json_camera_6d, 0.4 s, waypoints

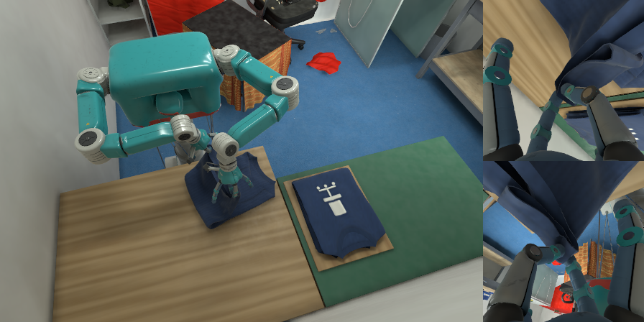R -134 -59 1106, 30 24 92, -48 -79 37, 0, tips 0 -7 122, 75 0 122, 0 5 126, -75 0 122. L -32 118 1003, 10 78 61, -44 -52 73, 0, tips 0 5 123, 76 0 122, 0 -8 126, -75 0 122. Base. Camera 1132, 0 -50 -86
{"right": {"position": [-0.134, -0.059, 1.106], "rotation": [-0.820, 0.558, 0.126, -0.484, -0.794, 0.367], "gripper": 0.000, "thumb": [0.000, -0.007, 0.122], "index": [0.075, 0.000, 0.122], "middle": [0.000, 0.005, 0.126], "ring": [-0.075, 0.000, 0.122]}, "left": {"position": [-0.032, 0.118, 1.003], "rotation": [-0.894, 0.339, -0.292, -0.437, -0.521, 0.733], "gripper": 0.000, "thumb": [0.000, 0.005, 0.123], "index": [0.076, 0.000, 0.122], "middle": [0.000, -0.008, 0.126], "ring": [-0.075, 0.000, 0.122]}, "base": [0.000, 0.000, 0.000]}

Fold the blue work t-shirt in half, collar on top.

{"right": {"position": [-0.149, -0.059, 1.106], "rotation": [-0.840, 0.523, 0.148, -0.440, -0.814, 0.379], "gripper": 0.000, "thumb": [0.000, 0.022, 0.097], "index": [0.075, 0.000, 0.122], "middle": [0.000, -0.040, 0.074], "ring": [-0.075, 0.000, 0.122]}, "left": {"position": [-0.058, 0.122, 1.000], "rotation": [-0.916, 0.298, -0.269, -0.394, -0.539, 0.745], "gripper": 0.001, "thumb": [0.000, -0.028, 0.094], "index": [0.076, 0.000, 0.122], "middle": [0.000, 0.037, 0.074], "ring": [-0.075, 0.000, 0.121]}, "base": [0.008, -0.003, 0.056]}
